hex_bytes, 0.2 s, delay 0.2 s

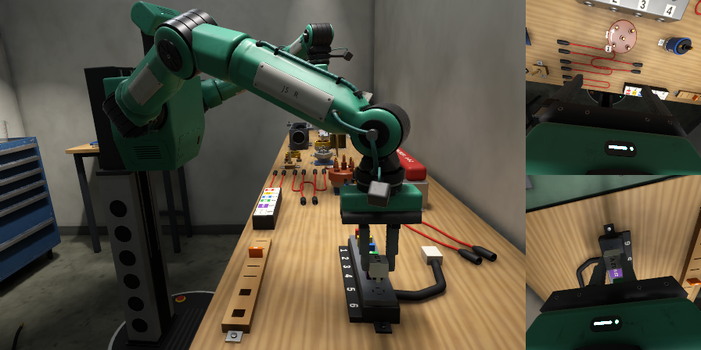R 161 284 493, 0 100 1, -99 0 14, 27. L 182 80 1154, 0 100 0, -15 0 -99, 110. Base. Camera 377, -2 26 97, 100 7 0

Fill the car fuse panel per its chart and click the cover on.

7F07FF83F800800800FFF800800800800800800000800800800
